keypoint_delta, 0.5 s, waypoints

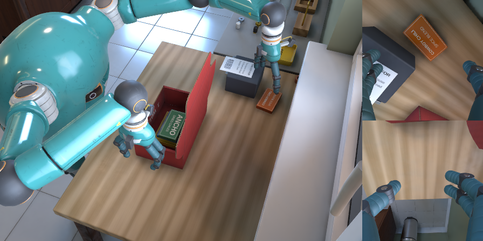R -105 832 547, 1 100 0, 94 -1 -34, 63, tips 0 -41 145, 12 40 147, -12 40 147. L 286 886 902, 10 99 -6, 26 -8 -96, 119, tips 0 68 145, 12 -67 147, -12 -67 147. Base. Camera 1000, 0 78 63, 100 0 0

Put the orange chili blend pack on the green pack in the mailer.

R500500500496500501504500498t500500500i500500500m500500500 L490504501420506493613489486t500501500i500500500m500500500 B500500500
